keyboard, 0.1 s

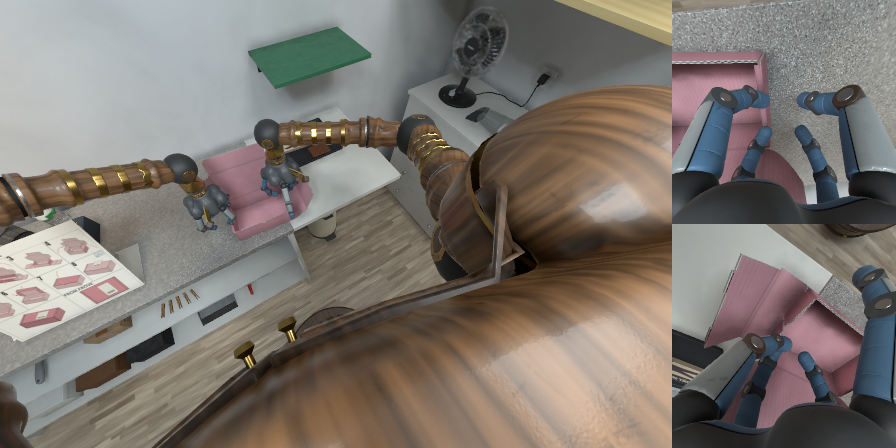R -198 729 541, -2 100 4, -96 -1 -27, 23, tips 0 3 172, 116 0 176, 0 45 179, -15 1 181. L -447 751 426, -8 100 2, -33 -1 -94, 59, tips 0 37 179, 38 -1 179, -1 -41 181, -37 0 178. Base. Camera 848, 0 88 47, 100 0 0

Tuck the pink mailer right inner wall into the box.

R> d18 r11 s3 x1 L> s1 x3 middle 1 1 0
